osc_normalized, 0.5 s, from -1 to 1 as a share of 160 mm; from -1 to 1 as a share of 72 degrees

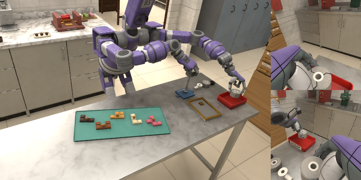R 481 214 182, -16 44 -88, 94 34 0, 49, tips 15 15 124, 24 80 125, 6 79 125, -10 43 56. L 676 454 83, 36 -30 -88, -65 -76 0, 49, tips 14 -14 125, 24 -79 125, 6 -78 125, -11 -42 56. Base. Camera 1281 -691 833, -68 44 -58, 49 87 8

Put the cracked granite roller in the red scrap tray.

[-0.003, 0.000, -0.269, 0.000, 0.000, 0.000, 0.29, 0.000, 0.000, 0.000, 0.000, 0.000, 0.000, 0.000, 0.000, 0.000, 0.000, 0.000, 0.000, -0.035, 0.001, -0.290, 0.000, 0.000, 0.000, 0.29, 0.000, 0.000, 0.000, 0.000, 0.000, 0.000, 0.000, 0.000, 0.000, 0.000, 0.000, 0.000, 0.000, 0.000, 0.000]
